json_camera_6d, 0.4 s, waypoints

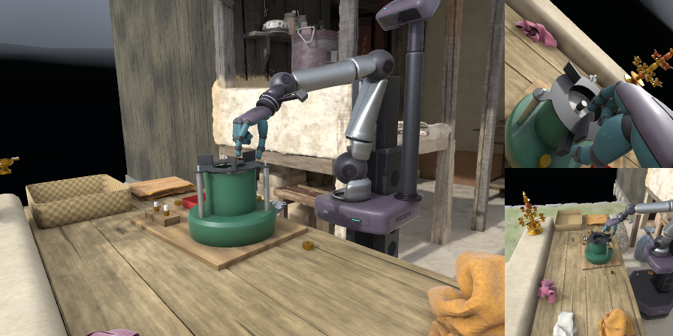R -9 -40 926, -12 99 4, -72 -6 -70, 38, tips 15 10 124, 15 83 126, 6 43 74, -10 40 66, -21 39 60. Base. Camera 347, -4 -98 -19
{"arm": {"position": [-0.009, -0.040, 0.926], "rotation": [0.688, 0.116, -0.717, -0.715, -0.061, -0.696], "gripper": 0.038, "thumb": [0.015, 0.010, 0.124], "index": [0.015, 0.083, 0.126], "middle": [0.006, 0.043, 0.074], "ring": [-0.010, 0.040, 0.066], "little": [-0.021, 0.039, 0.060]}, "base": [0.000, 0.000, 0.000]}

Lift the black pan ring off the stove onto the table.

{"arm": {"position": [-0.009, -0.039, 0.927], "rotation": [0.688, 0.117, -0.716, -0.715, -0.062, -0.697], "gripper": 0.031, "thumb": [0.015, 0.015, 0.124], "index": [0.015, 0.079, 0.126], "middle": [0.006, 0.043, 0.074], "ring": [-0.010, 0.040, 0.066], "little": [-0.022, 0.039, 0.059]}, "base": [0.000, 0.000, 0.000]}
